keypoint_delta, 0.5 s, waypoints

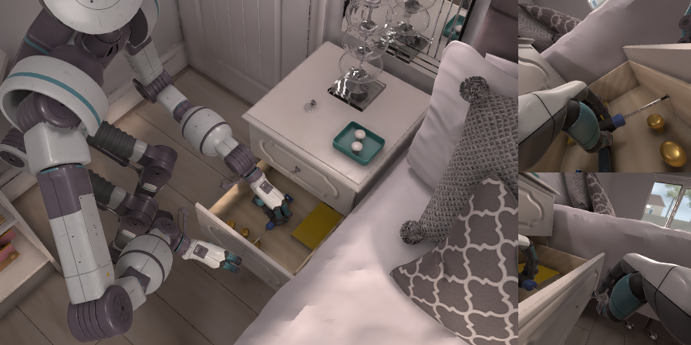R -133 1608 752, 49 87 8, 74 -36 -57, 15, tips 22 39 153, 34 75 154, 8 75 154. L 16 1644 940, 20 97 -16, -77 26 59, 25, tips 21 -34 153, 33 -78 154, 9 -80 154. Base. Camera 2018, -2 82 57, 100 3 0

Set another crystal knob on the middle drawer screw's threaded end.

R504546531517494481496501499t501516495i498491497m501494498 L500500499511495491488503509t506461484i498517494m499518492 B500500500
